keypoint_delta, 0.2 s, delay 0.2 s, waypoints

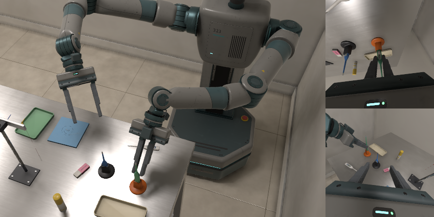R -251 900 722, 28 59 -76, -94 0 -35, 77. L -67 986 559, -27 72 -64, 92 -1 -40, 18. Camera 1081, 1 76 65, 100 -1 0

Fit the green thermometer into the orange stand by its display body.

R500499501 L501506499481500509514500495
